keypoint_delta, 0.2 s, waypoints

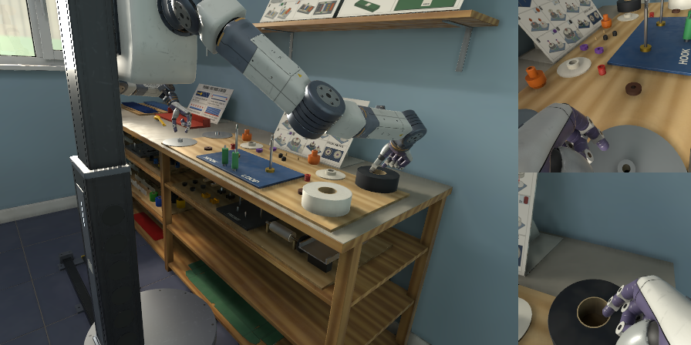R 411 312 1004, -33 86 39, 76 0 64, 36, tips 15 12 124, 15 81 125, 6 44 74, -10 40 66, -21 40 59. L -352 341 1520, -3 90 -44, -100 0 8, 22, tips 15 -21 124, 15 -72 125, 6 -44 74, -10 -40 66, -22 -39 60. Base. Camera 1208, 2 33 94, 100 -5 0

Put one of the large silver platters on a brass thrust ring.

R500500500503500503496500497t500501500i500500500m499500500r500500499l500500500 L500518491496500500505500500t500500500i500500500m500500500r500500500l500500500 B500500500
